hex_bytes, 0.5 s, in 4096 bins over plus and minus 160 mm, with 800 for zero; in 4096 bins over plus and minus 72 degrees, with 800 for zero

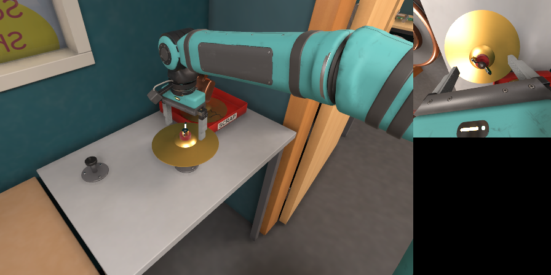R -54 437 569, 0 100 -1, -82 1 57, 110. Camera 587, 1 64 77, 100 -2 0

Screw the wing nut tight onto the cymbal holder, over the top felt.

8077F134A800800800000
